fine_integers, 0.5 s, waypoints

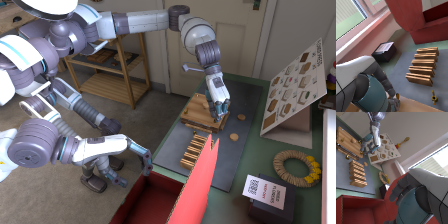R 740 -364 208, 47 0 -88, 57 76 31, 46, tips 22 25 153, 30 92 154, 6 91 154. L 842 57 94, 6 -6 -100, -74 67 -8, 0, tips 26 -45 151, 24 -74 154, 9 -56 79. Base. Camera 1015 -611 740, -38 64 -67, 89 45 -7
74030,-36397,20835,9289,25028,2323,4615,2159,2483,15305,2960,9172,15406,581,9104,15410,84156,5750,9409,-12552,28449,-1166,0,2568,-4513,15127,2436,-7432,15431,876,-5556,7868,0,0,0

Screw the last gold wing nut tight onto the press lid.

74022,-36397,20837,9288,25027,2323,4633,2165,2522,15303,2964,9223,15409,578,9082,15414,80527,3294,11306,-18745,24930,-761,1419,2127,-3332,15299,2332,-8226,15438,877,-5456,8830,7,2,2
